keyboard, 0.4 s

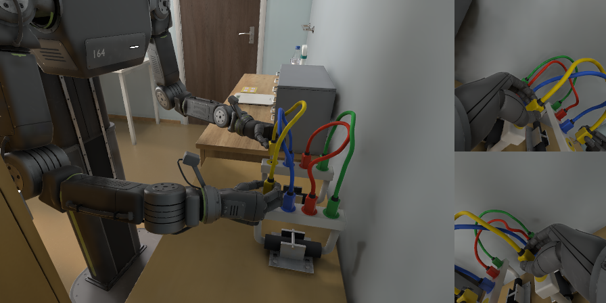R 82 306 411, 59 17 79, 80 0 -60, 14, tips 12 26 104, 19 53 105, 5 53 105, -9 36 47, -18 35 43. L 118 307 589, 10 14 -99, -100 0 -10, 14, tips 12 -24 104, 20 -51 105, 6 -50 106, -9 -36 47, -18 -35 43. Base. Camera 1246, 0 49 87, 100 0 0

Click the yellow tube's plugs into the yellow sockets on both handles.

R> d1 f10 i1 l1 x14 L> d1 f10 w1 k1 x14
